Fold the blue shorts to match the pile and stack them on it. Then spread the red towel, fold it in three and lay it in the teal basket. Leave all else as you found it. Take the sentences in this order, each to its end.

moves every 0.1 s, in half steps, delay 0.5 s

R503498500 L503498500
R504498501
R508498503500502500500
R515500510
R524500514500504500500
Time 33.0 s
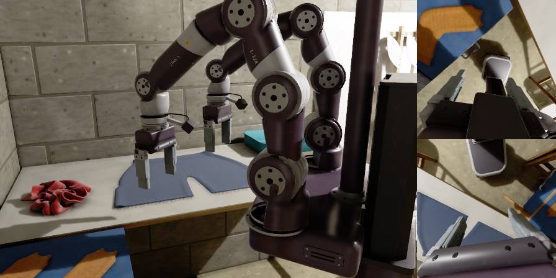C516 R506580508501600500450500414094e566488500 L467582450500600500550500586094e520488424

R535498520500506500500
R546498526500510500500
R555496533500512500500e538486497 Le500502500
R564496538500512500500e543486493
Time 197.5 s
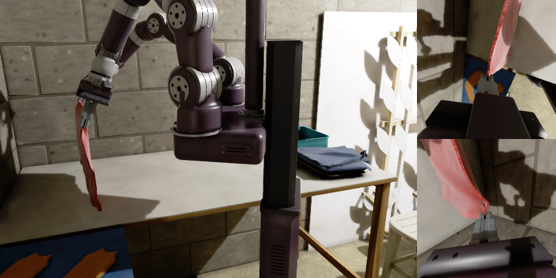C516 R367561606435572477432431474003e457485587 L404561504462591486586540532003e466461481

R544546515503500492500 L549548513502500494500
R546546516503500492500 L549546513503500492500
R546546516502500494500 L549546513503500492500
R546546516502502494500 L549546513503500492500
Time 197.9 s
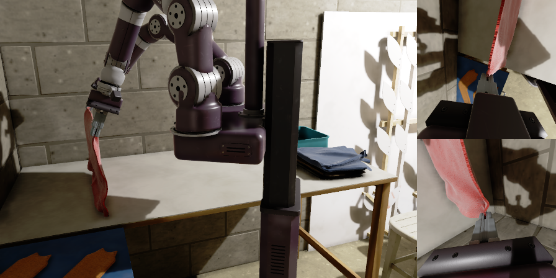C516 R375569609438575477430434474003e458487590 L412569507465593487587537532003e466464483

R546548516503502492500 L549546513
R546546516503500492500 L547546511502500494500
R547546514503500492500 L547546511503500492500
R547546514503500492500 L546546513503500492500
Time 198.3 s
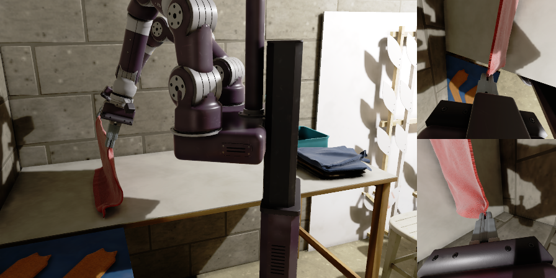C516 R384580613442578479427438472003e460489593 L422580510469594488589533533003e467468488

R547546514503500492500 L547546514503502492500
R546546516503500492500 L549546513503502492500
R546546516503500492500 L549546513503500492500
R546546516503500492500 L547544511
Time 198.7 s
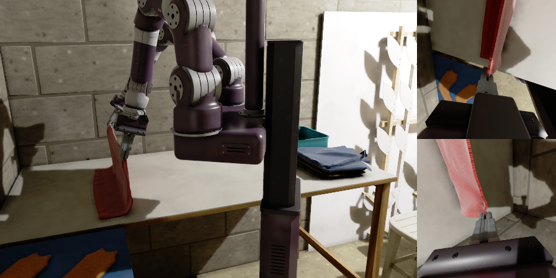C516 R393590617445581480424442472003e462492597 L431590514473596490590529533003e467474493

R547546514503502492500 L547546511504500495500
R547546514503502492500 L547546514505500494500
R547546514503500492500 L546546513503500492500
R544546515503500492500 L546546513503500492500
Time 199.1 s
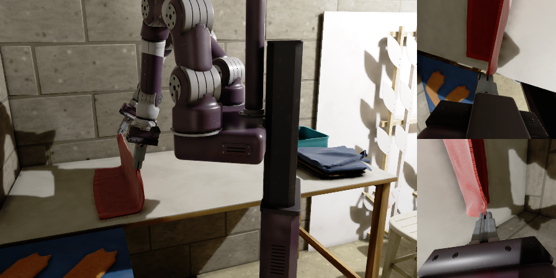C516 R403600620449584482421446470003e463497601 L441600517477597491591524533003e469480498

R543542516503500492500 L543544513503500492500
R541540512502500494500 L541540512
R537534511502500494500 L538534510502500494500
R531530509 L532530508
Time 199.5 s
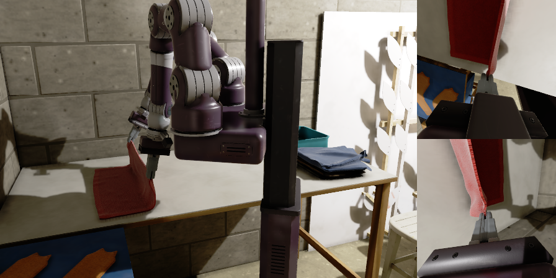C516 R413610624453587483418451470003e466502605 L451610520481598493592520534003e472488503

R527524508504500495500 L526526505504502495500
R522520504 L520520503
R516514502502502497500 L516514502
R512508501 L512508501501500498500
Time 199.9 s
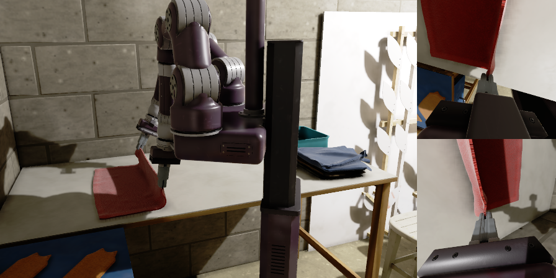C516 R421619627457589484417454469003e468507608 L459619524485599494593517534003e475495508

R507502501501500498500 L508506499
hold
R501498498
hold
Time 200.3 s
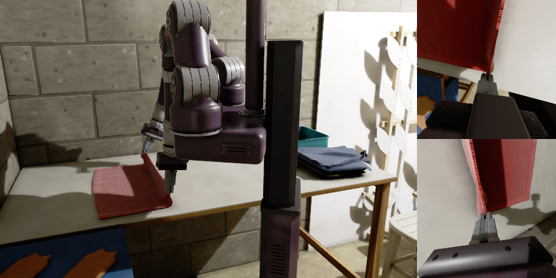C516 R425624628459590486415457469003e469511610 L463623525486599495593514533003e477500510

L501498498
hold
B497498500
B490493500
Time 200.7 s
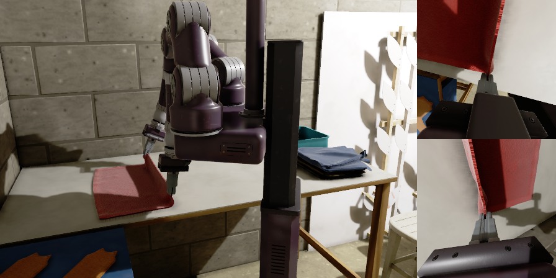C516 R426625629460590486415457469003e469511610 L464624525487599496593514534003e477500510

B479486500
R507496501500500500500 B468478500
B458472500
B452467501
B448465501
B446464500
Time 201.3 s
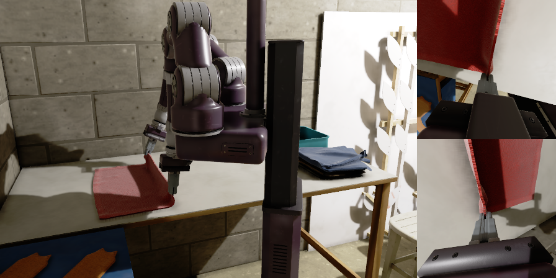C516 R430625630460591486415458468003e474511612 L468625527487599496593513534003e482500512

B447465500
B451467500
B458472500
B467478500
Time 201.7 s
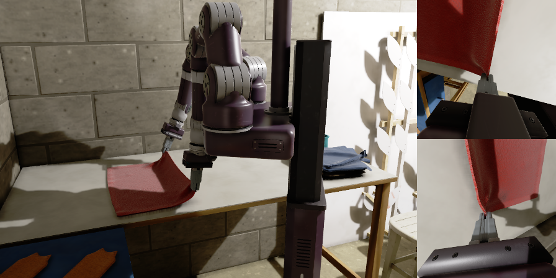C516 R452624639460590486415457469003e496511620 L491624535487599496593514534003e504500520

B477484500
B489492500
hold
hold
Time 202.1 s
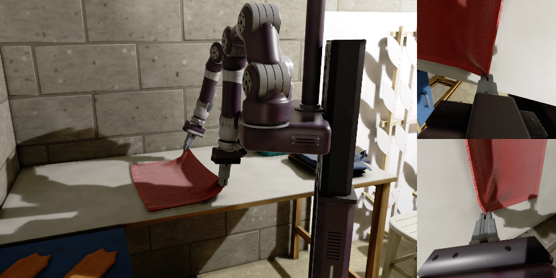C516 R476624647460590486415457469003e519511628 L514624544487599495593514534003e527500528

hold
hold
hold
hold
